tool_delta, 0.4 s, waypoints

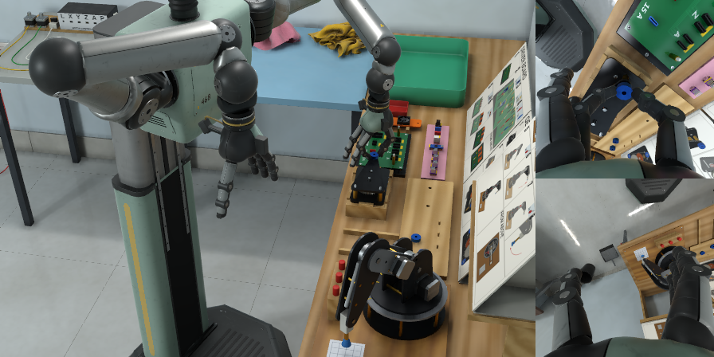R -81 897 1242, 0 100 -1, 54 1 84, 126, tips 0 -75 145, 23 74 147, 0 74 147, -23 74 147. L 255 1255 1895, -3 100 -2, 94 4 33, 19, tips 0 18 143, 23 -78 145, 0 -18 146, -23 -78 145. Camera 1353, -2 57 82, 100 4 0

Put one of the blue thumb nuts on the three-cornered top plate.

R500500500i500500500m500500500 L500501501499503602486t500487495i500500500m500522491r500500500
